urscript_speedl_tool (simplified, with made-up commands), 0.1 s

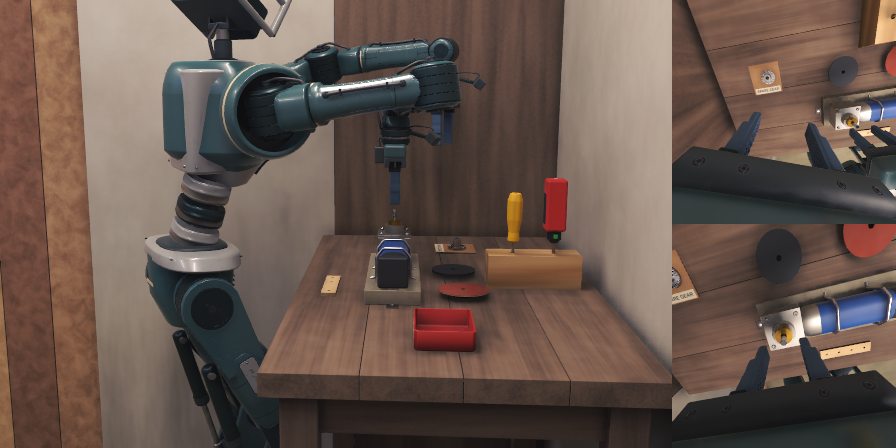R 130 279 1811, 0 100 1, -8 1 -100, 43. L 256 165 1986, 0 100 0, -45 0 -89, 62. Base. Camera 448, 0 18 98, 100 0 0

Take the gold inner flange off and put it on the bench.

right: speedl(in_tool([0.003, 0.000, 0.081, 0.00, 0.00, 0.00]), a=5)
right: rq_move(155)
left: speedl(in_tool([0.000, 0.000, 0.000, 0.00, 0.00, 0.00]), a=5)
left: rq_move(111)
set_base([0.000, 0.000, 0.00])
